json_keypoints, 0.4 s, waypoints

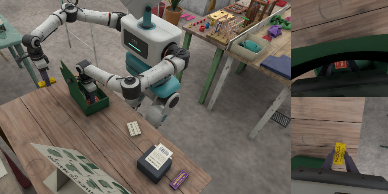R 583 -255 920, 0 0 -100, -5 -100 0, 40. L 431 -56 820, 0 0 -100, -5 -100 0, 49. Base. Camera 774 745 1722, -50 -50 -71, -75 66 6
{"right": {"points": [583.6, -256.0, 1039.9, 585.0, -225.6, 920.0, 581.7, -285.2, 919.7]}, "left": {"points": [431.5, -55.9, 939.9, 429.4, -90.4, 819.9, 433.2, -21.6, 819.8]}, "base": [0.0, 0.0, 0.000]}

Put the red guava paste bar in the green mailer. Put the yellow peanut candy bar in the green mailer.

{"right": {"points": [583.3, -256.0, 1040.2, 584.7, -226.5, 920.3, 581.5, -284.3, 920.1]}, "left": {"points": [430.7, -55.1, 936.4, 428.4, -101.2, 816.5, 433.4, -10.1, 816.2]}, "base": [-0.1, -0.1, 0.000]}
